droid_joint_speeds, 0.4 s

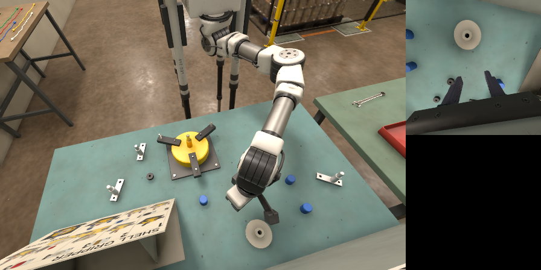R joints -26 99 94 70 80 90 113, 859 -95 115, -1 0 -100, 40 -91 0, 50. Torso joints 644. Base. Camera 998 -224 679, -58 10 -81, 24 97 -5

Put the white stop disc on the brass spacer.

[0.45, -0.23, 0.11, -1.16, 0.10, -0.06, 0.70, 0.54, 0.000, 0.000, 0.000, 0.000]
